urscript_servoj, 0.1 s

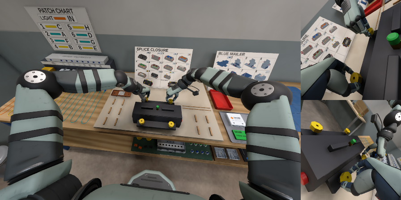R joints 114 17 42 66 16 -60 -108, 564 -78 100, 0 0 -100, -21 98 0, 11, tips 13 23 104, 15 57 105, 5 37 53, -9 36 47. L joints 117 30 59 99 40 3 -50, 564 83 100, 1 0 -100, -85 52 -1, 12, tips 12 -22 104, 14 -55 105, 6 -38 53, -9 -36 47. Torso joints 676. Base. Head 6 49. Camera 134 8 586, 65 7 -76, 10 -99 0
servoj([1.9933, 0.2880, 0.7393, 1.1499, 0.2762, -1.0432, -1.8787]) # right
rq_move(219) # right
set_thumb([0.013, 0.023, 0.104]) # right
set_index([0.015, 0.057, 0.105]) # right
set_middle([0.005, 0.037, 0.053]) # right
set_ring([-0.009, 0.036, 0.047]) # right
servoj([2.0471, 0.5213, 1.0282, 1.7335, 0.6959, 0.0563, -0.8764]) # left
rq_move(217) # left
set_thumb([0.012, -0.022, 0.104]) # left
set_index([0.014, -0.055, 0.105]) # left
set_middle([0.006, -0.038, 0.053]) # left
set_ring([-0.009, -0.036, 0.047]) # left
set_torso([0.676])
set_base([0.000, 0.000, 0.0000])
set_head([0.1031, 0.8514])

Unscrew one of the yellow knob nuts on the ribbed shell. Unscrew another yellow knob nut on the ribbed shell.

servoj([1.9779, 0.2314, 0.6929, 1.0586, 0.2306, -1.1770, -1.9587]) # right
rq_move(255) # right
set_thumb([0.016, 0.044, 0.097]) # right
set_index([0.016, 0.037, 0.098]) # right
set_ring([-0.009, 0.036, 0.046]) # right
servoj([2.0500, 0.4750, 1.0620, 1.7609, 0.8282, 0.1686, -0.6304]) # left
rq_move(255) # left
set_thumb([0.016, -0.043, 0.097]) # left
set_index([0.016, -0.034, 0.097]) # left
set_ring([-0.009, -0.037, 0.046]) # left
set_torso([0.675])
set_base([0.000, 0.000, 0.0001])
